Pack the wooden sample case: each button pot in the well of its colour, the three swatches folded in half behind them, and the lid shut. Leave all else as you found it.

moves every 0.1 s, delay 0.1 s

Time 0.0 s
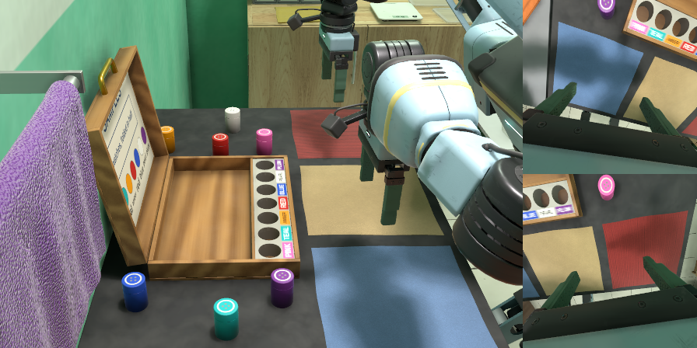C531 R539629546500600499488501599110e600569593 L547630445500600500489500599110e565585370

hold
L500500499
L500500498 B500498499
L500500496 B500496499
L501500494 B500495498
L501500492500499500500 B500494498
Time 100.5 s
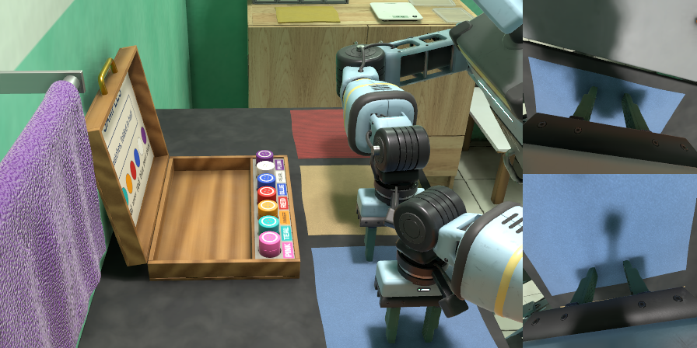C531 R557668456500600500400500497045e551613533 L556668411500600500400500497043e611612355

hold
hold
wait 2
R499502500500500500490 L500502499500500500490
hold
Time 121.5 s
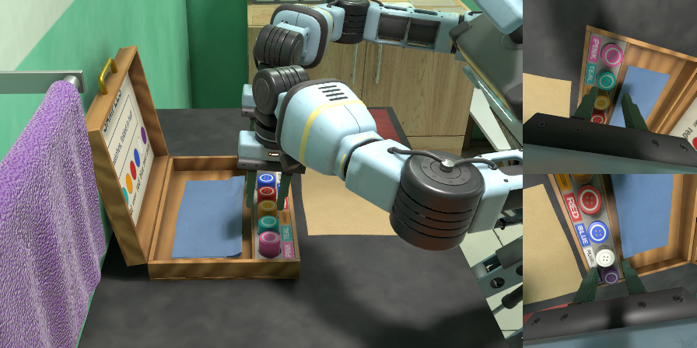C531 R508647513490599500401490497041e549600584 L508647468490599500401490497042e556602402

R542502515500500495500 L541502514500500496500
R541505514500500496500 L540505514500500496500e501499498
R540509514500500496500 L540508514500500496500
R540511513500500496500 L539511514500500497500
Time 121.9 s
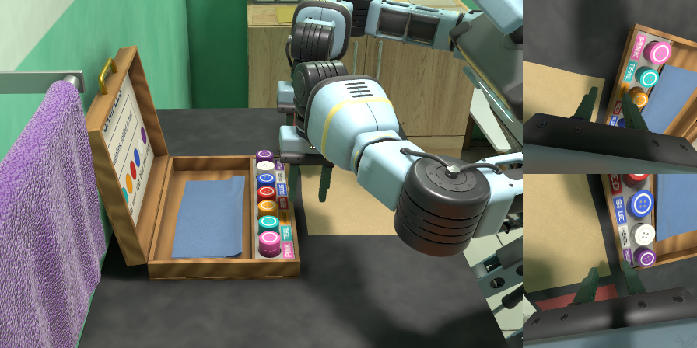C531 R524648519495600500400495497041e551600592 L524648473494600500400494497042e556602401

R539515512 L538515513500500497500
R537516511500500498500 L536516512500500497500
R535518509500500497500e507508514 L534518510
R533519507e506507511 L531519508500500498500
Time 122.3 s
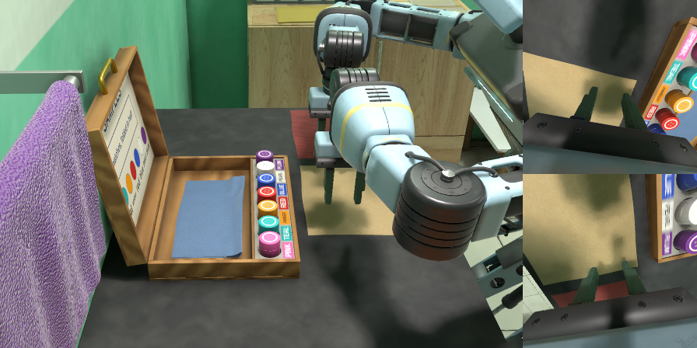C531 R541654524498600500400498497041e555604600 L541654479498600500400498497042e556605402

R526519504e504508507 L525519504
R518518501 L518518501
R512516500 L512515500
R508511500 L507510500
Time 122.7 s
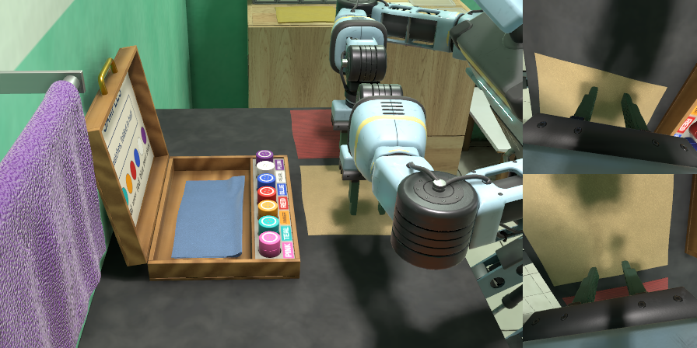C531 R553662526500600500400500497041e557608604 L552662481500600500400500497042e556610403

R504505500 L504506500
hold
hold
hold
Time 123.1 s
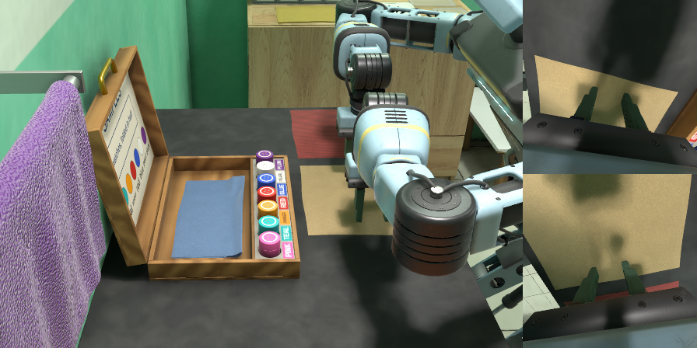C531 R555665526500600500400500497041e557610604 L554665481500600500400500497042e556612403

R500503500 L500502500
R501507500 L500505500
R501508500 L500507500
R500506500 L500506500
R500503500
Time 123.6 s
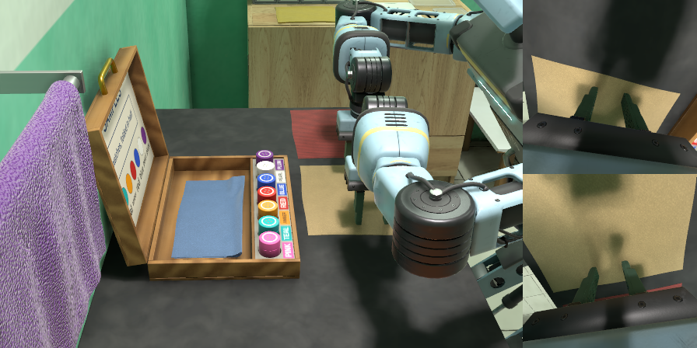C531 R555667526500600500400500497041e557611604 L554667481500600500400500497042e556613403

hold
hold
L500501500
R500501500
R500502500 L500502500
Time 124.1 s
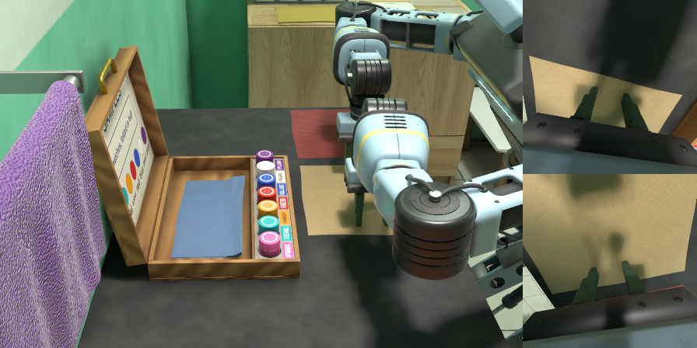C531 R555668526500600500400500497041e557611604 L554668481500600500400500497042e556613403

R500503500 L500502500
R500502500 L500502500
R500502500 L500502500
L500502500
hold
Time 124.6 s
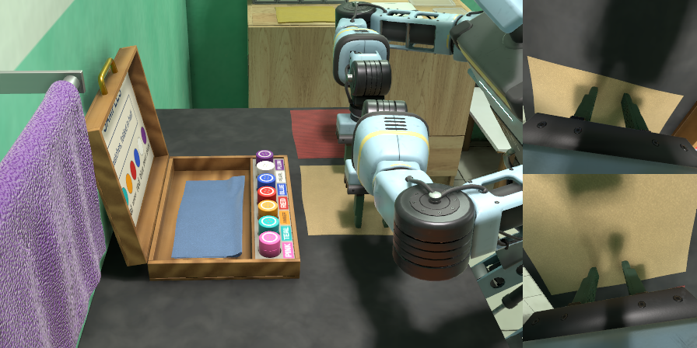C531 R555668526500600500400500497041e557612604 L554668481500600500400500497042e556614403

hold
R500502500501500500490 L500502500500500500490
R500502500501500500490 L500502500500500500490
R499502500500501500490 L500502500500500500490
R499502501500501500490 L500502500500500500490
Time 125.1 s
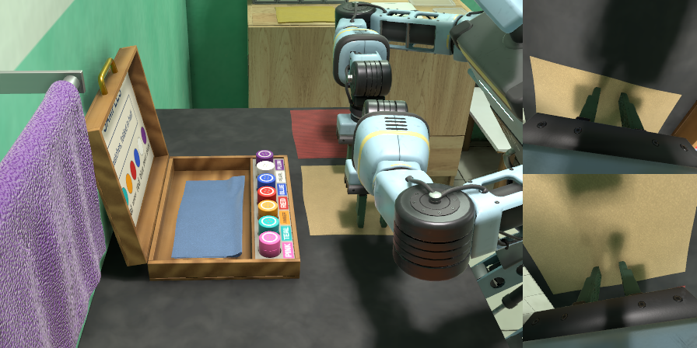C531 R555668526501600501400501497032e557612603 L554668481499600500400499497033e556614403

R499501501500500500490 L500501500500500500490
R500501500500500501490 L500501500500500500490
R500501500500500501490 L500502500500500500490
R500502500500500500493 L500502500500500500493
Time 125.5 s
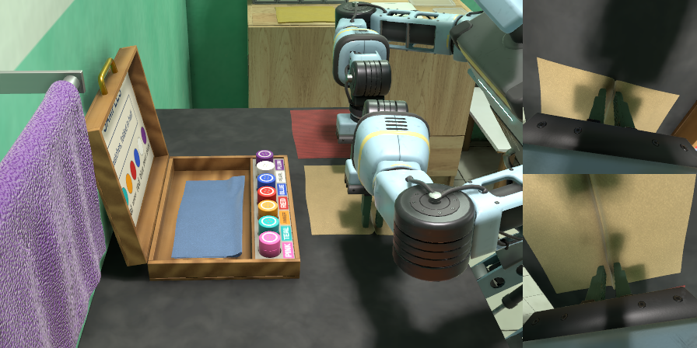C531 R555668526500600500400500497013e557612603 L554668481499600500400499497014e556614403

R499502500500500500494 L500501500500500499494
hold
R500501500 L500502500
hold
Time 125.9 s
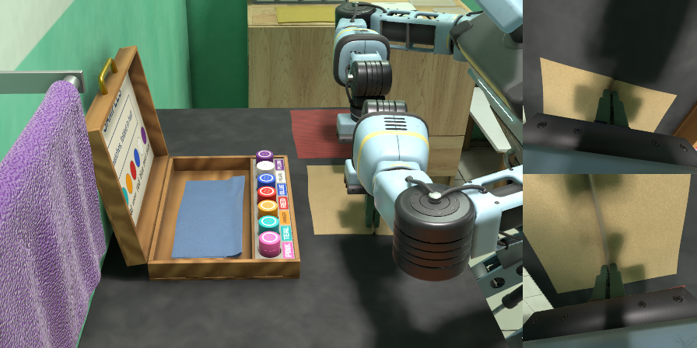C531 R555668526500600501400500497003e557612603 L554668481500600500400500497002e556614403

hold
hold
L500501499
R500502500
hold
L500502500
R500501500
hold
L500501500
R500502500
hold
R500501500
hold
L500502500
hold
R500502500 L500501500
hold
hold
hold
R500501500 L500502500
hold
L500501500
hold
R500502500
hold
R500501500
hold
L500502500
hold
R500502500 L500501500
hold
hold
R500501500
hold
hold
hold
R500502500
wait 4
R500501500
R500498500 L500498500
R500495500 L500495500
R499489500500500500495 L500489500
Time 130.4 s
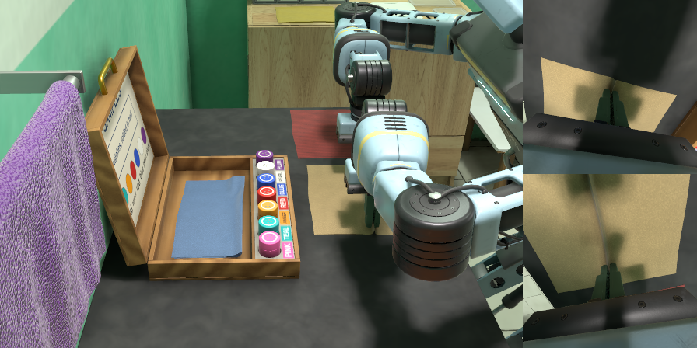C531 R555668526500600501400500497002e557612603 L554668481500600500400500497002e556614403

R498483500 L499483500
R497477500 L499477500
R495474499499500500500 L498474501
R494473499 L496473500500499500500
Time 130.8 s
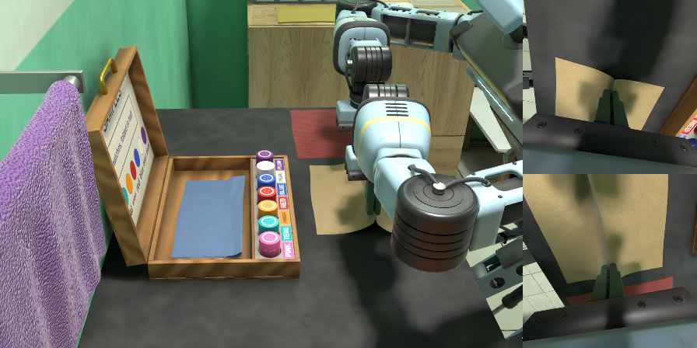C531 R554660526500600500400500497002e557608603 L554660481500600500400500497002e556610403

R492473499 L494473499
R491474498 L492474499
R489474498 L489474499
R488475499 L487475498
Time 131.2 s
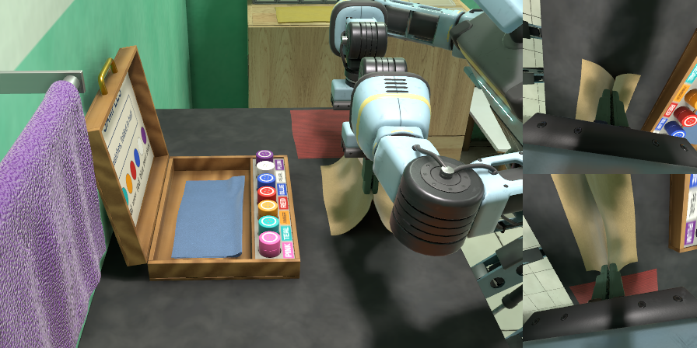C531 R551648526500600500400500497002e557603603 L551648481500600500400500496002e556604403

R487475498e499484496 L487476497
R486476497 L486476497
R486477496 L485477497e501484502
R484478496 L484477496e503479499
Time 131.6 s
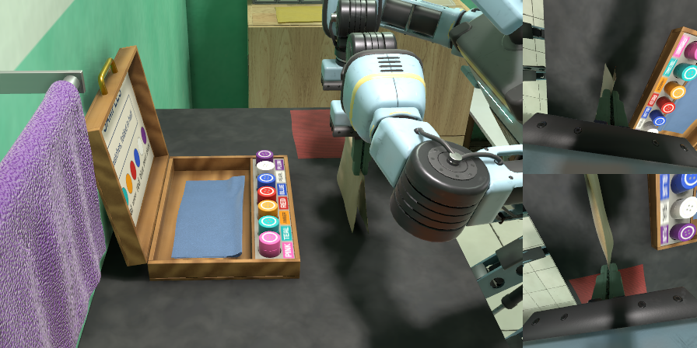C531 R545637524500600500400500497002e556596601 L545637480500600500400500496002e556599404

R484478495 L485479495e505478498
R485482495 L486482495e504482499
R488487496e499488492 L488487496
R491490498e501486495 L491490497
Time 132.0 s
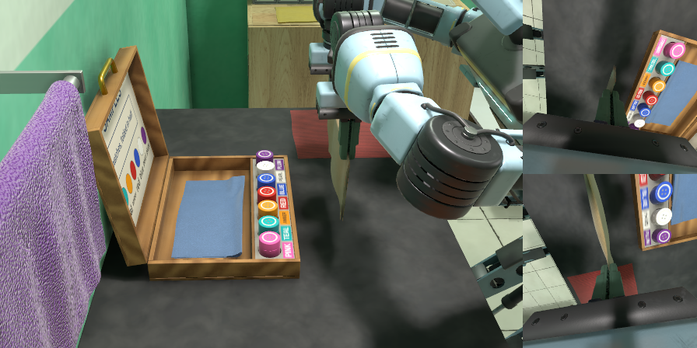C531 R538629522500600500400500497002e555592596 L538629478500600500400500496002e557590404

R494493499e502488498 L494494498
R497497499e501493498 L497497499
hold
hold
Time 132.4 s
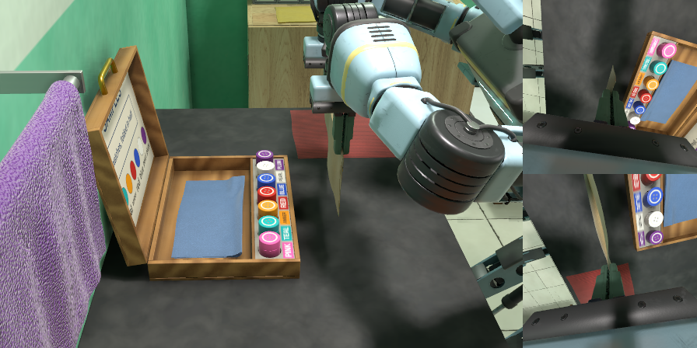C531 R536626522500600500400500497002e555587595 L536626477500600500400500496002e557589404

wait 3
R500500500
hold
L499499500
R498499499 L497498499
R495497497 L495497498500501501500
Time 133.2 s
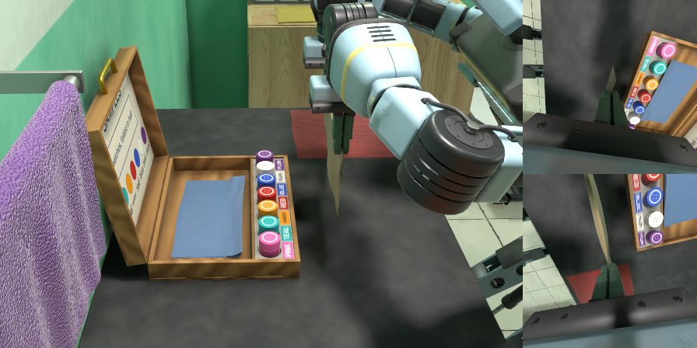C531 R536626522500600500400500497002e555587595 L536626477500600500400500496002e557589404

R492496495500500501500 L492496497
R489494494500500502500 L489494496500500502500e503490499
R485493492500500503500 L485493494500500503500e505485498
R482492491500500503500 L481492493500500504500e504489498
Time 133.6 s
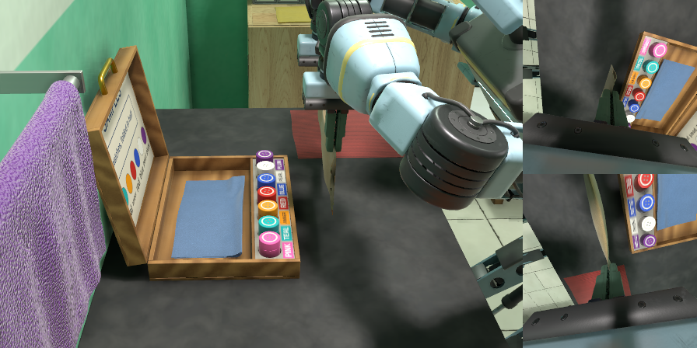C531 R532624519498600500400498497002e554586593 L532624476498600500400498497002e558587404

R477492490500500504500 L476492491500500504500e502495499
R474493489500500506500 L474493491500501505500
R472496490500500507500 L472496491500501506500
R471497490500500507500 L471498491500500507500
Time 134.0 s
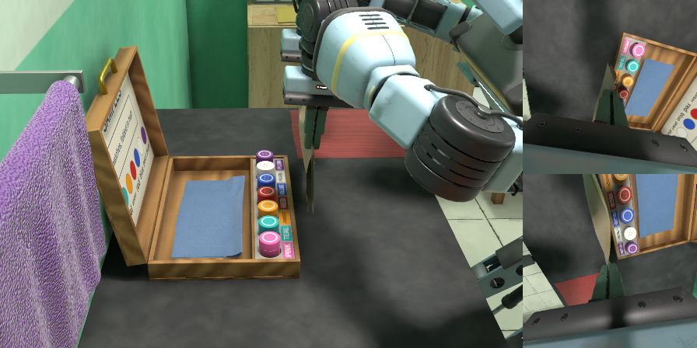C531 R522621515492600500400492497002e553584586 L521621472491600500400491498002e559584403

R471499491500500508500 L470499491500499509500
R470499491500500509500 L470499491500500510500
R469499491500500510500e499495489 L470499491500500510500
R469499492500500510500 L470499491499500509500
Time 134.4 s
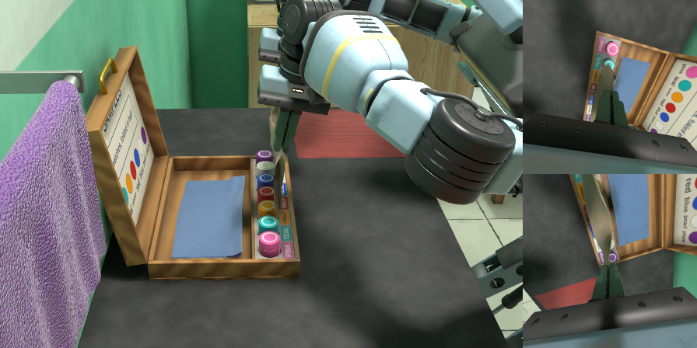C531 R509620511480598500402480497002e551584580 L508620468478598500402478498002e559584403

R469498494499500510500 L469499493499500509500
R469499495499500509500 L469500495500500508500
R469500496500500508500 L470500495500500507500
R469501496500500507500 L470501496500500507500
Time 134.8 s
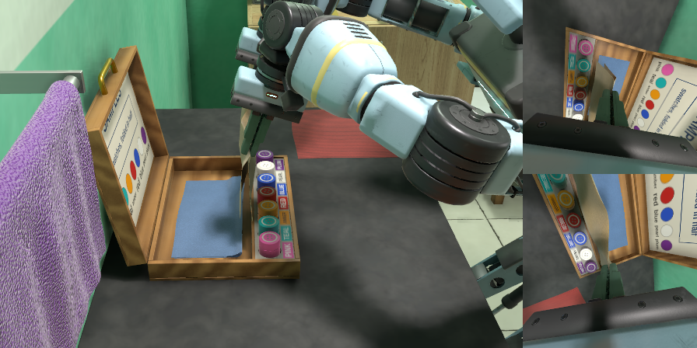C531 R495620508467594499406467497002e550583575 L495620465467594499406467498002e558585404

R470503497500500506500 L469503497500500506500
R470505498500500505500 L470506497500500505500
R469507498500500505500 L470508498500500505500
R470509497500500505500 L471509498500500505500
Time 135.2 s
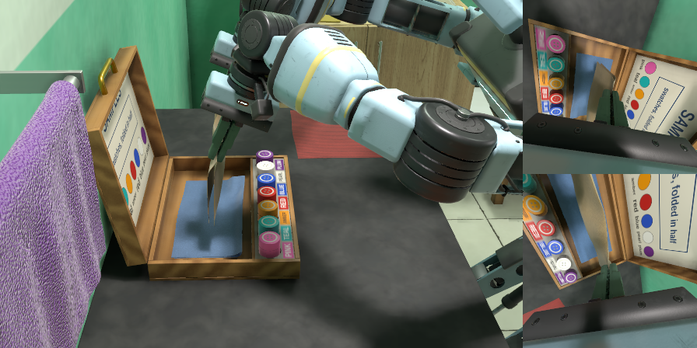C531 R482622507460592499408460497002e549586569 L481622463459591499409459498002e556587407

R472510498500500505500e498505486 L472510498500500504500
R475511499500500504500 L475511498500500504500
R479512499 L479512499
R483513499499500502500 L483513499500500502500
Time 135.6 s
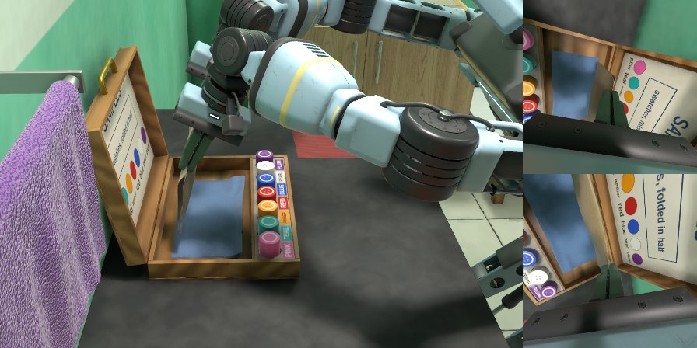C531 R470626506455589499411455497002e547588562 L470626463454589499411454498002e554591413

R487512500 L487513500
R490510501500500501500 L491510500
R494508500 L493507500
R496505499 L496505500
